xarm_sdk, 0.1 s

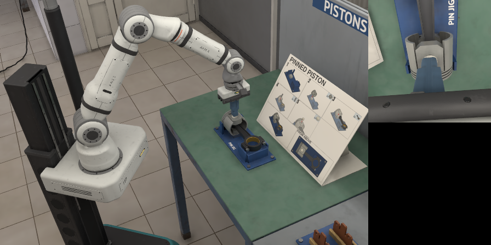R 497 299 112, 0 0 -100, -73 -68 0, 0. Camera 867 -1011 1136, -32 72 -61, 94 33 -10
arm.set_servo_cartesian([496.6, 298.8, 111.7, -179.9, 0.0, -46.9])
arm.set_gripper_position(0)

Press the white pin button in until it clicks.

arm.set_servo_cartesian([492.3, 295.4, 148.5, -179.9, 0.0, -46.9])
arm.set_gripper_position(309)
